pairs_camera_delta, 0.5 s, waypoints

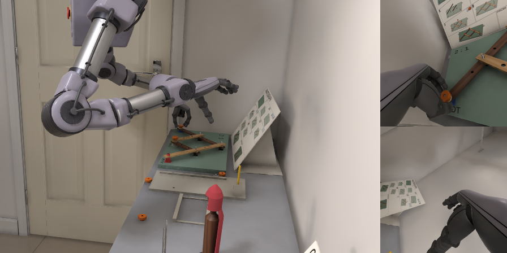R 91 -67 1323, 61 62 49, 48 -78 40, 96, tips 15 -12 123, 26 105 124, 5 106 125, -16 106 122, -40 102 103. L -45 -10 2054, -7 95 31, -88 9 -46, 33, tips 15 -23 124, 23 -70 126, 5 -71 125, -11 -41 62, -27 -37 57. Base. Camera 690, 6 -95 -31

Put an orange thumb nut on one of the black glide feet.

R: index index_x=+0 index_y=+0 index_z=+0 middle middle_x=+0 middle_y=+0 middle_z=+0 ring ring_x=+0 ring_y=+0 ring_z=+0 | L: position x=-11 y=-35 z=-36 rotation rx=+0.3 ry=-2.9 rz=-0.9 grip=-1 thumb thumb_x=-1 thumb_y=-1 thumb_z=-1 index index_x=+0 index_y=+0 index_z=+0 middle middle_x=+0 middle_y=+1 middle_z=+0 ring ring_x=+0 ring_y=+1 ring_z=+4 little little_x=+0 little_y=+0 little_z=+2 | base forward=+0 left=+0 turn_left=+0.0
